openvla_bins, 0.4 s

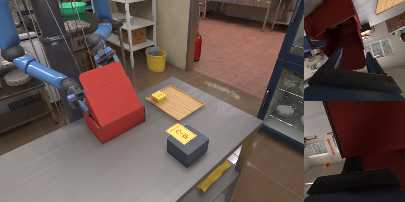R -266 39 861, 62 51 -60, 79 -40 47, 6. L -181 -141 950, 48 76 -44, 83 -56 -6, 72. Base. Camera 635, -3 -82 -58

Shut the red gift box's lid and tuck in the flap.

128 128 128 128 128 128 0 111 104 92 196 176 123 195 128 128 128
